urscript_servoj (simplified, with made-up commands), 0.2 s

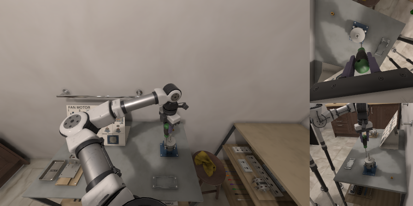R joints -35 96 76 120 78 99 165, 607 -176 270, 0 0 -100, -95 -31 0, 33. Torso joints 666. Base. Camera 256 -20 713, 79 -19 -58, -23 -97 0
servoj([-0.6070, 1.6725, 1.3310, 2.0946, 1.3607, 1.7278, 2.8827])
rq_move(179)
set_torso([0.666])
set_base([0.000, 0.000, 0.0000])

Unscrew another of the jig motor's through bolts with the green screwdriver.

servoj([-0.6074, 1.6665, 1.3377, 2.0955, 1.3687, 1.7246, 2.9011])
rq_move(200)
set_base([0.000, 0.000, -0.0001])
